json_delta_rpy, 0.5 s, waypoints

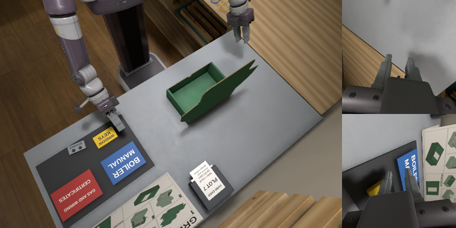R 508 -368 911, 73 1 -69, 69 0 73, 25. L 487 277 956, 51 11 -85, -83 -17 -53, 30. Base. Camera 777 -339 1607, -26 22 -94, 58 81 3

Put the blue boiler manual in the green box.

{"right": {"position": {"x": -0.4, "y": 0.3, "z": 0.3}}, "left": {"position": {"x": -0.4, "y": 0.3, "z": 0.1}}, "base": {"forward": 27.2, "left": -43.2, "turn_left": -0.1}}
